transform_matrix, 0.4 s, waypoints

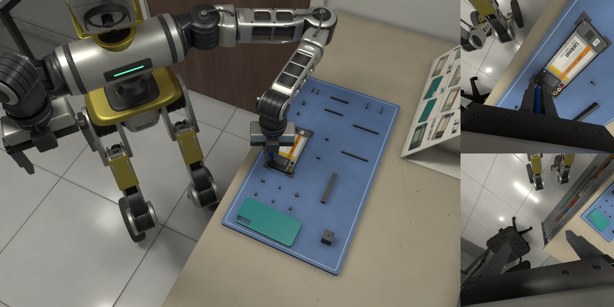R 359 -183 381, 0 0 -100, 0 100 0, 110. L 342 278 62, 0 0 -100, 44 90 0, 12. Base. Camera 910 -45 1059, -52 19 -83, 40 92 -4
right matrix: -1.000 0.000 0.002 0.359 0.000 1.000 -0.002 -0.183 -0.002 -0.002 -1.000 0.381; gripper: 0.110
left matrix: -0.900 0.436 0.000 0.342 0.436 0.900 0.002 0.278 0.001 0.001 -1.000 0.062; gripper: 0.012
base: 0.000 0.000 0.000

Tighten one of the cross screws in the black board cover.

left matrix: -0.991 0.132 -0.001 0.342 0.132 0.991 0.001 0.278 0.002 0.001 -1.000 0.065; gripper: 0.009
